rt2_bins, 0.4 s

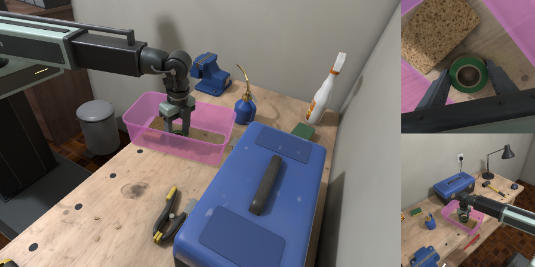R 704 202 20, 1 0 -100, 30 96 0, 61. Camera 1036 -319 564, -32 69 -65, 87 48 8

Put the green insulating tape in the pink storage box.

0 129 128 128 128 128 128 84
